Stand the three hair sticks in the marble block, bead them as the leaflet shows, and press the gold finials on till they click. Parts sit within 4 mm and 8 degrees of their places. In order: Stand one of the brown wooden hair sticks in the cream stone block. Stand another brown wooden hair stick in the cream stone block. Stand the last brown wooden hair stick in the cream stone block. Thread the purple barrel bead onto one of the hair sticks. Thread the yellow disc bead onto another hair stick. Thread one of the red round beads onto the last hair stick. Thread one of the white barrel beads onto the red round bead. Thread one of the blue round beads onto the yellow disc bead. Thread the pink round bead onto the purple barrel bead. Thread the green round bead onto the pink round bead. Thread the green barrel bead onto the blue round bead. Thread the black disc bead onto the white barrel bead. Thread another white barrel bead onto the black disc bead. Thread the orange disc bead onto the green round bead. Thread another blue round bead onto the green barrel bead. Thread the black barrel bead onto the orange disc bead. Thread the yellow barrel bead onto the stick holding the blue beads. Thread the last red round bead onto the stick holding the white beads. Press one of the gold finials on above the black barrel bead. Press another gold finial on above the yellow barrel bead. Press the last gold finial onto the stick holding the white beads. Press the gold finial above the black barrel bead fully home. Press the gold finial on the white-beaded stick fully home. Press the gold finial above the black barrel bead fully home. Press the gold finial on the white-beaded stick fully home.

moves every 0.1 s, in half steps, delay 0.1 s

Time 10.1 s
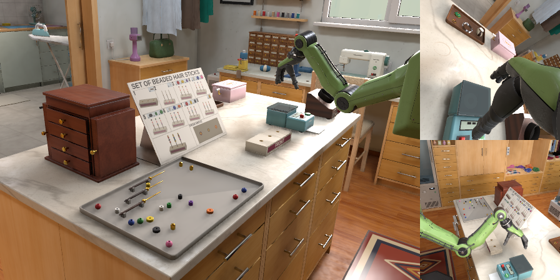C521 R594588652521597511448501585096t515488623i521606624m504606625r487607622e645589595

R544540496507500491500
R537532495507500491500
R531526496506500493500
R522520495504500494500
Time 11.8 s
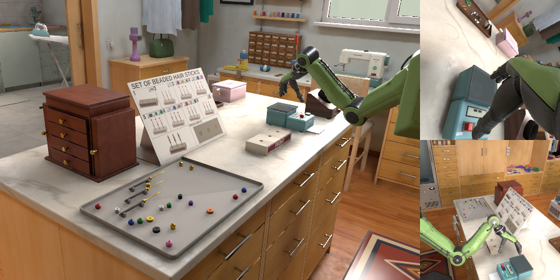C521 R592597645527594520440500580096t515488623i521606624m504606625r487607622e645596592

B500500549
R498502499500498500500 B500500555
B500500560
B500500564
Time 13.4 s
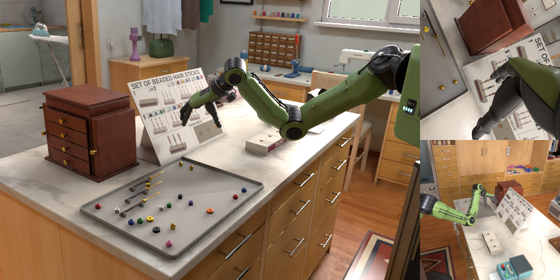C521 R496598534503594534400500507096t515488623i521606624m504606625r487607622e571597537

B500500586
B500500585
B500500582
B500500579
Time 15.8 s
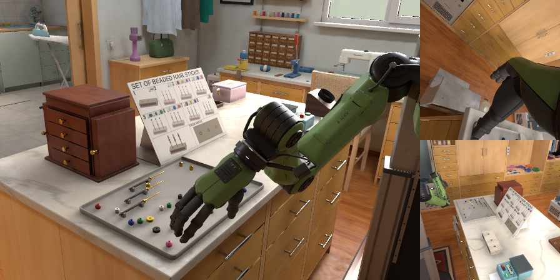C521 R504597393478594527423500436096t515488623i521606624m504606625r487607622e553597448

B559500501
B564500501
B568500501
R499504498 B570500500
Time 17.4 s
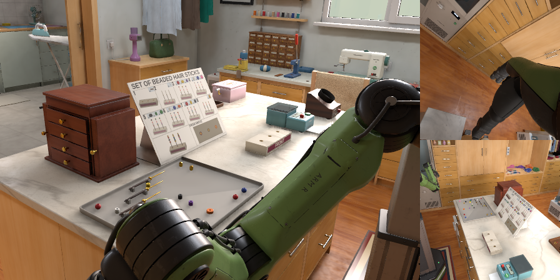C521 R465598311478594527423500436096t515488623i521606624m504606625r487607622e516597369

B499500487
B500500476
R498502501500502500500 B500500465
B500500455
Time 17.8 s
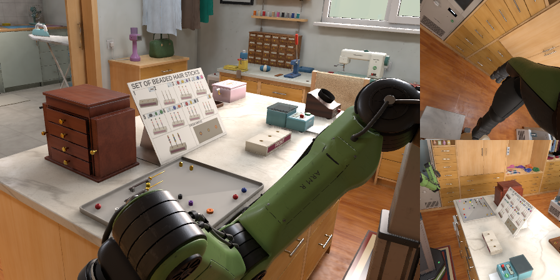C521 R462597319479594528420500440096t515488623i521606624m504606625r487607622e515596375

B500500447
B500500440
R501502502 B500500433
B500500427
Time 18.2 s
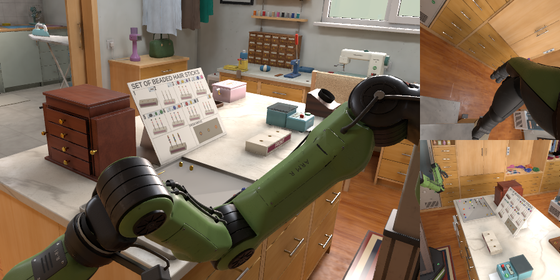C521 R452597346484594530411500454096t515488623i521606624m504606625r487607622e513596394

B500500422
B500500419
B500500417
B500500417
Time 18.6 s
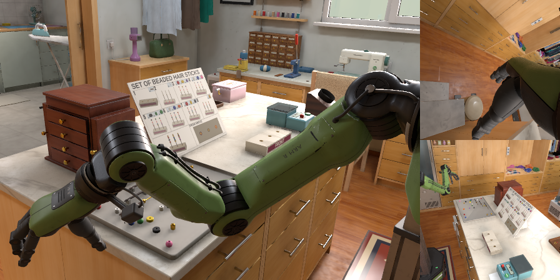C521 R446597386492594533403500475096t515488623i521606624m504606625r487607622e516596419

R500502500 B500500417
B500500418
B500500421
B500500426
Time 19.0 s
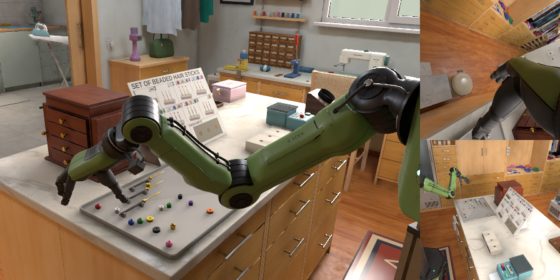C521 R449597429500594534400500499096t515488623i521606624m504606625r487607622e526596444

B500500431
B500500438
R501502498 B500500445
B500500454
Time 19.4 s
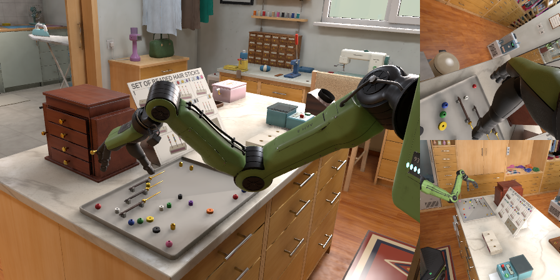C521 R459597462507594534402500519096t515488623i521606624m504606625r487607622e537596461

B500500463
R499502497 B500500473
B500500483
R499502497
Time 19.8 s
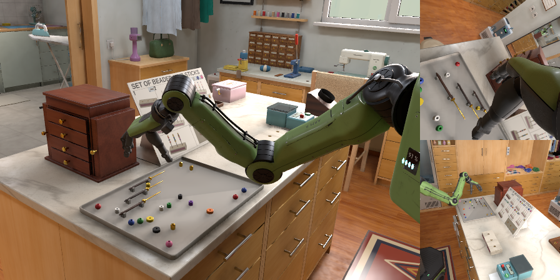C521 R467597477510594533404500528096t515488623i521606624m504606625r487607622e543597468

R499502497500500500500
hold
hold
hold
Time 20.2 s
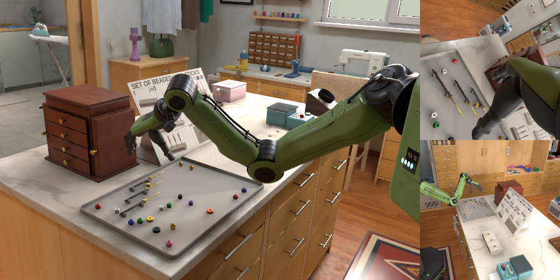C521 R467597478510594533404500529096t515488623i521606624m504606625r487607622e543597468

hold
Rm500499500
Ri498500500m500485500r500492501
Ri496500500m500453485r500462496
Ri495500500m501445465r502437471
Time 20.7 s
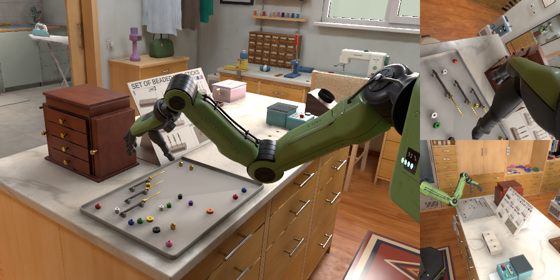C521 R467597478510594533404500529092t515488623i519606624m504585624r487593623e543597468

Rm502459453r502447450
Ri498500500m502483465r503473454
Rm501495483r501496473
hold
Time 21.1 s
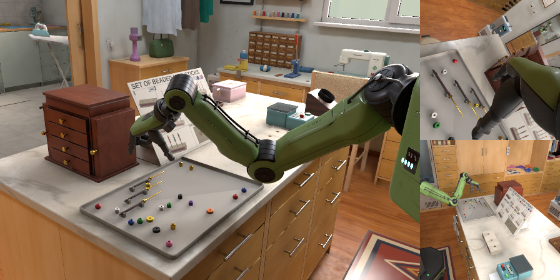C521 R467597478510594533404500529072t515488623i516605624m506544576r490539570e543597468

Rr500501496
Rm500500499 E493503
E474511
E444523
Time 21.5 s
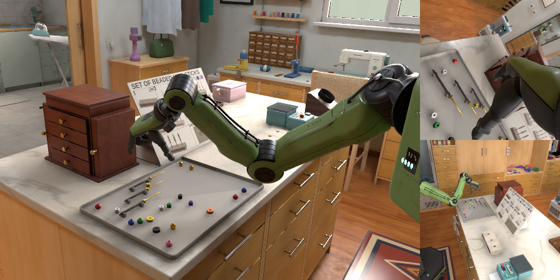C521 R467597478510594533404500529072t515488623i515606624m506544574r490540567e543597468

E410537
E380549
E359559
E347564
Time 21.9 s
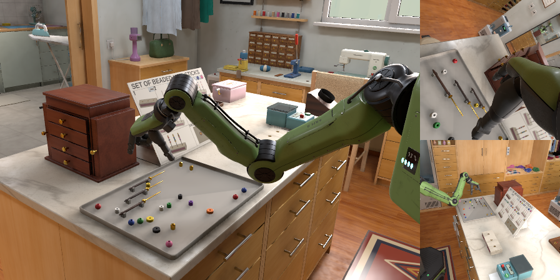C521 R467597478510594533404500529072t515488623i515606624m506544574r490540566e543597468

E347564
E357559
E378550
E407538
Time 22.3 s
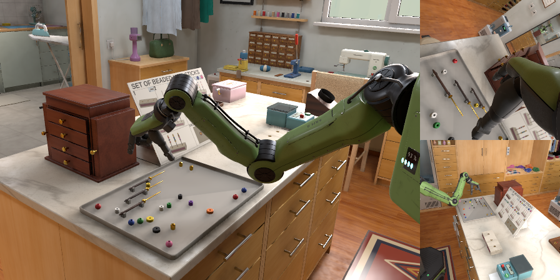C521 R467597478510594533404500529072t515488623i515606624m506544574r490540566e543597468

E443524
hold
hold
hold
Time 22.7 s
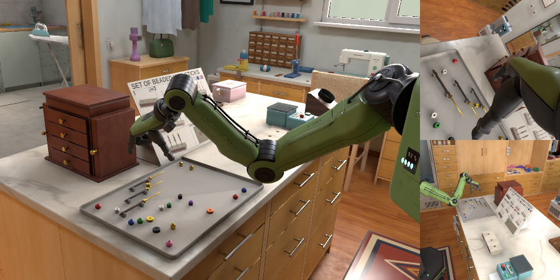C521 R467597478510594533404500529072t515488623i515606624m506544574r490540566e543597468

hold
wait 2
R495516497497504505500t500503501i500497501
R489532492492510511500t500511501i500489501
R483550486486514517500t500511501i500489501
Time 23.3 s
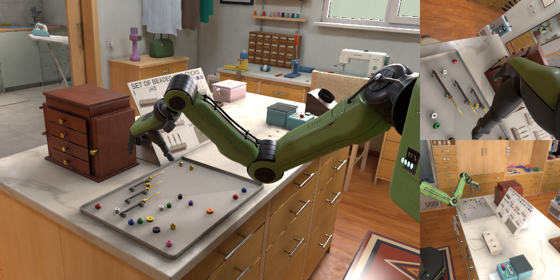C521 R466599477508595531405498531069t515489624i515604624m506544574r490540566e544598467

R480562484482518522500t500512500i500487497
R478568482478520524500t500509496i500487488
R479568481477520526500t500511490i500486483
R481566482477520523500t501512483i501489486
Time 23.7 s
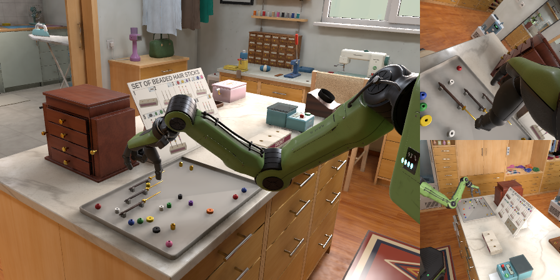C521 R462612474497598517411489544043t515505623i516583618m506544574r490540566e550604466

R484562484478518521500t500510486i501490494
R489550488483514517500t500511492i501490499
R494536491488508514500t501510497i502488500
R498518496493504507500t501512499i501489500
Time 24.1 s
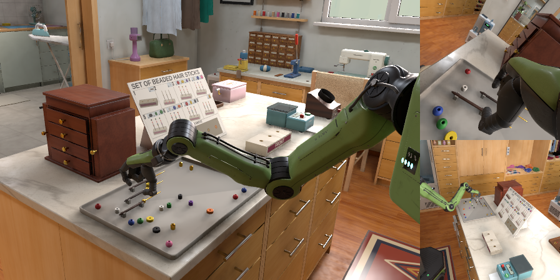C521 R459623470484599504418485556022t516519607i517570608m506544574r490540566e555608466

R500508497i500495500
R500502497500500500500t501506500i500497500
Rt501504500
R500502500t500499498i501493497m500500499r500500499
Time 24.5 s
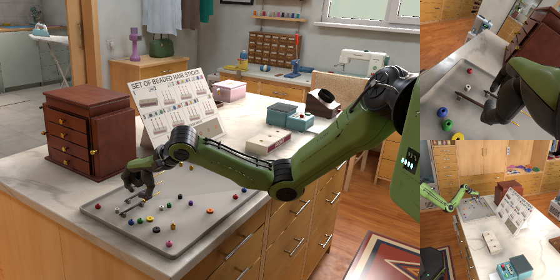C521 R458624470482598502419484557008t517530607i518562608m506543574r490540566e556608466

Rt500499500i500499500m500500501
R500506500t500501499i500497499m500500501
R500524497499500502500t500502501i499502501m500500501
R500544497496500502500t500503499i500498499m500500499
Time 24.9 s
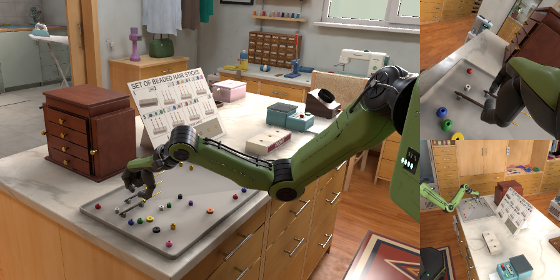C521 R458625470482598502419484557005t517531606i518559607m506543574r490540566e556609466

R501554498495500504500t500502500i500502500m500501500
R501546498t500501500
R501530498m500500501
R500512497499500502500
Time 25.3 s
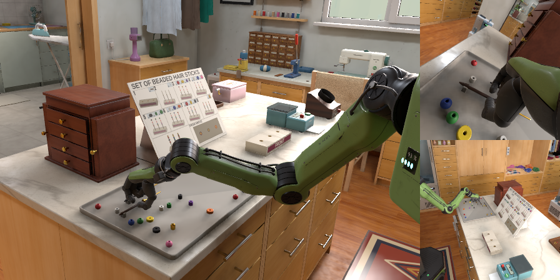C521 R459634470481598499419484557004t517533606i518561607m506544574r490540566e560611465

hold
Ri500500501
hold
Ri499500501
hold
R500506500
hold
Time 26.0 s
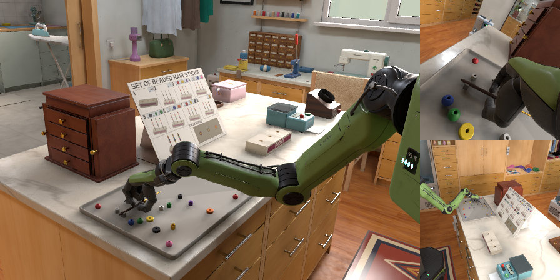C521 R458635470480598499419484557004t517533606i518560608m506543575r490540566e560611465

Ri500501500
hold
hold
Rt500505500i500495500
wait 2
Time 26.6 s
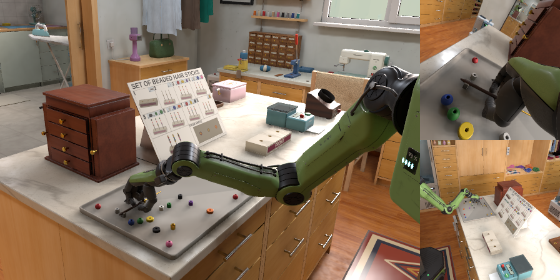C521 R459635470480598499419484557000t517537606i518557608m506543575r490540566e560611466

Ri501495500
Rt500496500i501495500
Rt500498499i500498499m500500499
Rt500502498i500498497m500500497r500500497
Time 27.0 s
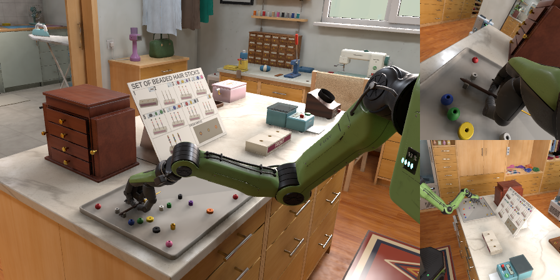C521 R459635470480598499420484557000t517535606i519554609m506543574r490540566e560611465

hold
Rt501504499i501497498m500500497r500500497
R500502497m500500497r500500497
Rm500500497
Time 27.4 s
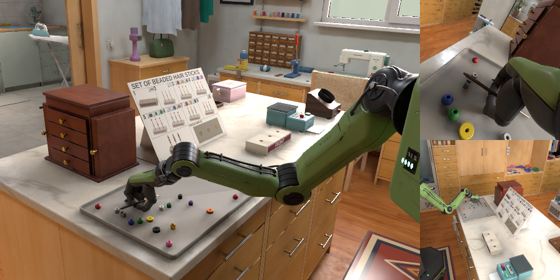C521 R459635470480598499419484557000t518539605i520551606m506544571r490540562e560611465

Ri500498500m500500497r500500497
Rt500501500m500500497r500501497
Rt500502500m500500497
Ri500498499m500500497
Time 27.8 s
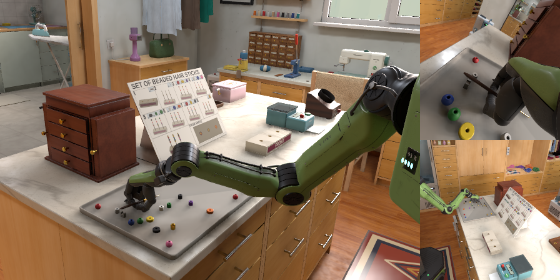C521 R458635470480598499419484557000t518539605i519551607m507544567r490541558e560611465

Rt500503499m500501498r500501499
hold
hold
hold
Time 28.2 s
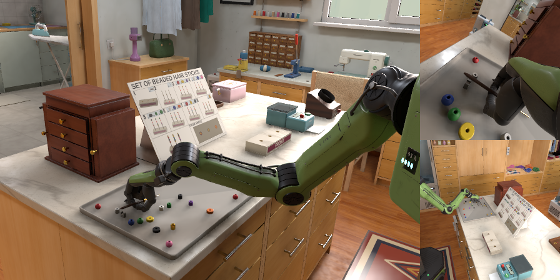C521 R458635470480598499419484557000t518539605i519551607m507545565r490542557e560611465

hold
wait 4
R498500499t500502499i500498499r500500501
R498498499t500499500i500503500m500500502r500499504
R498498499t500495501i499508501m500499507r500499505
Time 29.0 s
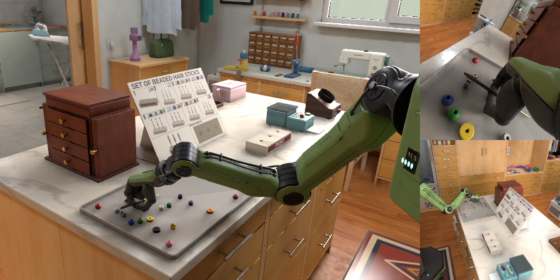C521 R458635470480598499419484557000t518539605i519552607m507545565r490542559e560611465

R498496499t500494501i499509501m500499504r500499506
R498496499m500500502r500499505
R500496497m500500502
R500496497m500500505
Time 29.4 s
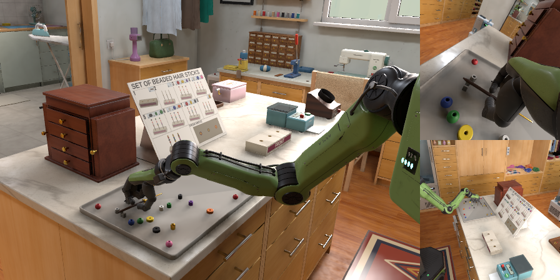C521 R458634470480598499420484557003t518534606i518560608m507544570r490540565e559611465

R500496497500500500500r500500501
hold
hold
hold
R500504500497502505500
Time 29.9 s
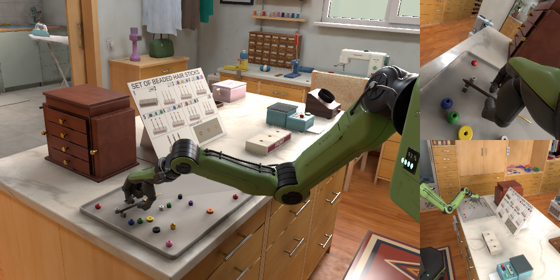C521 R458633470480598499420484557004t518533606i518561608m507544574r490540566e559611465

R500506500495504511500
R502506501494506513500
R502506501492506511500
R502508501493504510500
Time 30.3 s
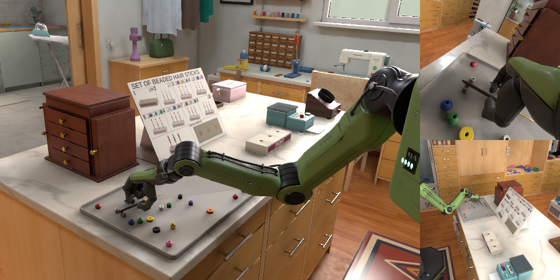C521 R458633470473596496423481560004t518533606i518561608m507544574r490540566e562612467

R502510501495502507500
R502508501498502503500
hold
hold
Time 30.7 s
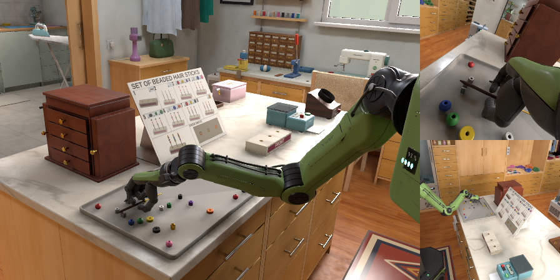C521 R458634471469595494425480563004t518533606i518561608m507544574r490540566e564612468

hold
Rt500505500i500495500
hold
Ri501495500
Ri501495500
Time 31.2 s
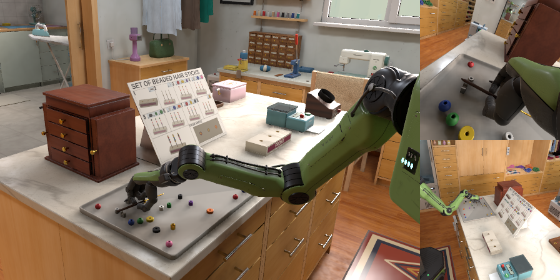C521 R458634471469595494425480563000t518537607i519556608m507544574r490540566e564612468

Rt500498499i500499499
Rt500500498i500497498m500500498r500500498
Rt500501498m500500497r500500497
Rt501504499i501497499m500500497
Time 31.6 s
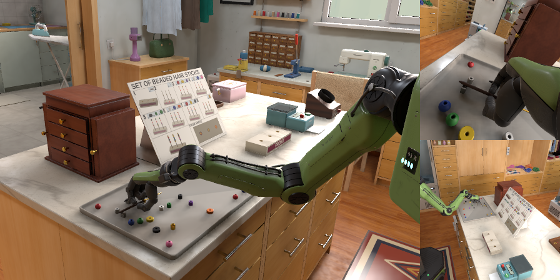C521 R458634471469595494425480563000t517536605i519554607m507544573r490540564e564612468

Rm500500497r500500497
Ri500497499m500500497r500500497
Rm500500497
R498494499t500503498m500500497r500500497
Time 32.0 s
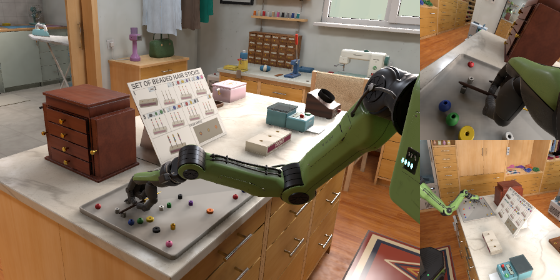C521 R458634470469595494425480563000t518537606i519554608m507544569r490540561e564612468

R498476499500504500500t500504498i501496498m500500497
R500462500m500500497r500501498
R501458498502504501500
R499464502505498503500
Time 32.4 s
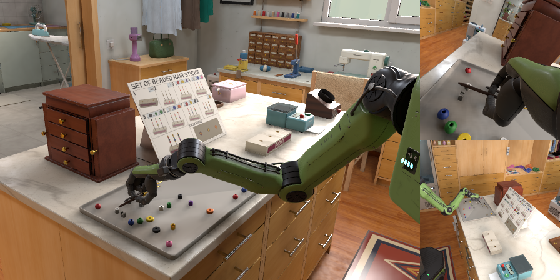C521 R458627471468595495426479564000t517537606i519554608m507544565r490541558e562611469

R497470508514490505500m500501499r500501499
R496476517523482506500
R496478527527480507500
R496478534531480507500
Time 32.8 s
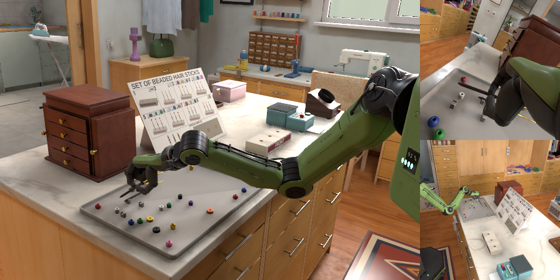C521 R457621475465593505421468552000t517537606i519554608m507545564r490542558e564609473

R494478540533480506500
R494480544535480505500
R496482548535482502500
R496482548535484502500
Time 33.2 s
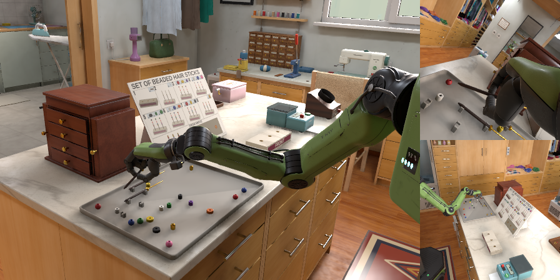C521 R456616485460589522417454531000t517537606i519554608m507545564r490542557e567605481

R495482550535484502500
R496482551536484501500
R498482552537484499500
R498482552537484499500
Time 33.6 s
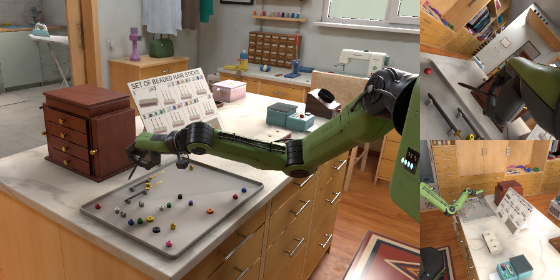C521 R455611496455580539415449508000t517537606i519554608m507545564r490542557e569600488

R498484552537486499500
R498484552537486499500
R497482554537486499500
R498482555537486499500
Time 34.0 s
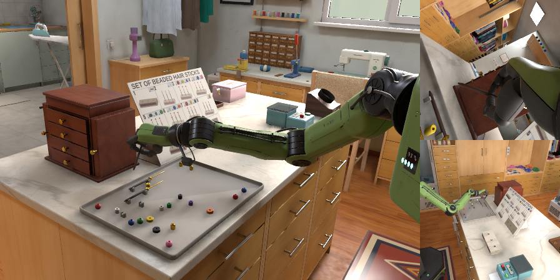C521 R454607508451568555414450485000t517537606i519554608m507545564r490542557e571595494

R499482553536488498500
R501482554537488496500
R501482554538488497500
R503482556538488497500
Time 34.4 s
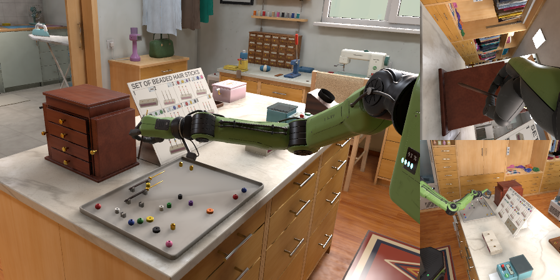C521 R454602520447552566416459465000t517537606i519554608m507545564r490542557e573589500

R504482557537490496500
R506480558538490495500t501503499
R508480559538490495500
R509480557538492495500
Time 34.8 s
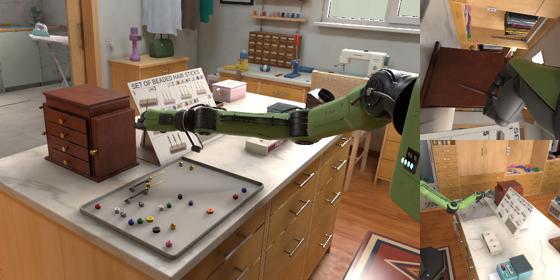C521 R455596533442535574418474449000t518537606i519554608m507545564r490542557e575583504

R510484556535492495500
R510488548531494495500
R510490538522496496500
R506494523514498498500
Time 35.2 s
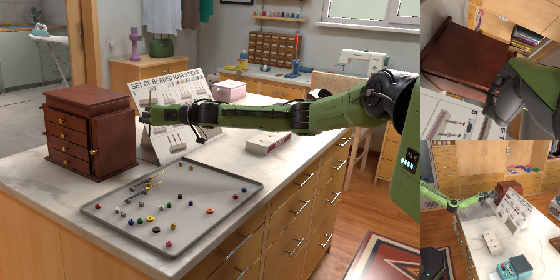C521 R456593544440520577420489441000t518537606i519554608m507545564r490542557e576578507

R503498509
hold
hold
B500500499
B500500493
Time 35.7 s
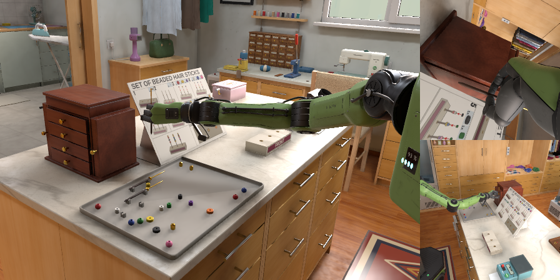C521 R457592545440518578420490440000t518537606i519554608m507545564r490542557e576578507

B500500481
R502502501 B500500466
B500500453
R505502503 B500500443
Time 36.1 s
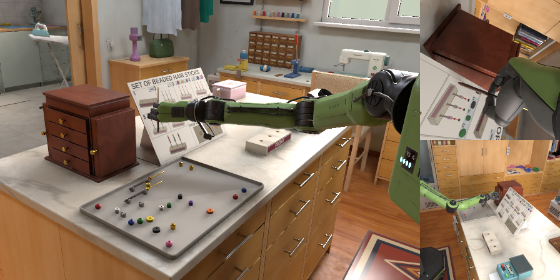C521 R467592556445518582416490446000t518537606i519554608m507545564r490542557e586578510

B500500434
R504502502 B500500427
B500500423
B500500422
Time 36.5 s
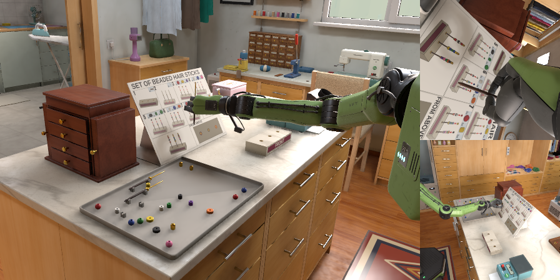C521 R502592583462518591408490463000t518537606i519554608m507545564r490542557e611577516

B500500423
B500500427
B500500434
B500500443
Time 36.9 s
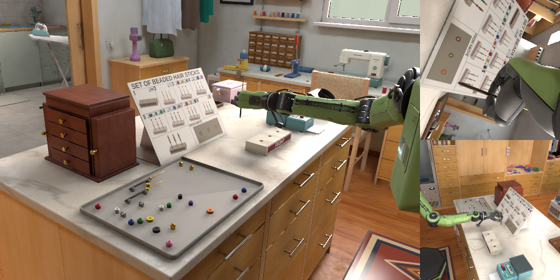C521 R547592605483518597402490484000t518537606i519554608m507545564r490542557e637577515

R498500498 B500500453
B500500465
R496502498 B500500479
hold
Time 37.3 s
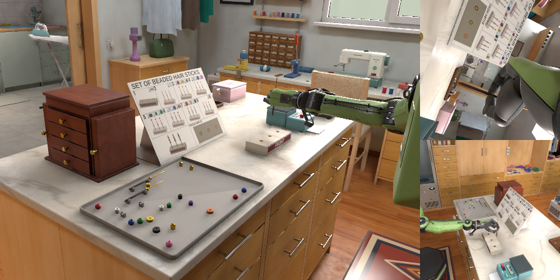C521 R574592613495518598401490497000t518537606i519554608m507545564r490542557e650577513

R494502498
R496502498
hold
hold
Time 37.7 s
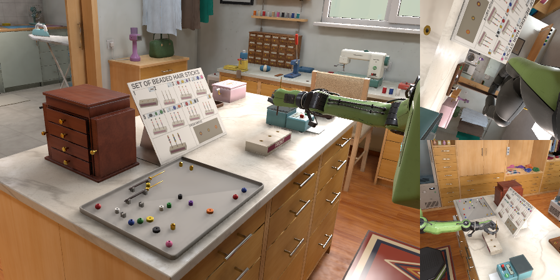C521 R575592613496518598401490497000t518537606i519554608m507545564r490542557e650578513

R504516500500498500500
R506532502500494498500
R510546504502492498500
R514550504502492500500
